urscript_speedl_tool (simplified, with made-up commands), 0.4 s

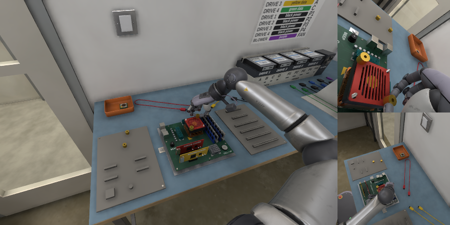R 114 417 437, 0 100 -1, -97 0 26, 3, tips 15 27 90, 16 49 92, 5 38 52, -8 36 47. Base. Head -30 42. Camera 475, 0 67 74, 100 0 0

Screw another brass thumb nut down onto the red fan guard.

speedl(in_tool([0.002, -0.001, 0.006, 0.00, 0.01, -0.19]), a=5)
rq_move(245)
set_thumb([-0.004, -0.023, 0.010])
set_index([-0.003, 0.028, 0.015])
set_middle([0.000, 0.000, 0.000])
set_ring([0.000, 0.000, 0.000])
set_base([0.000, 0.000, 0.000])
set_head([0.00, 0.00])
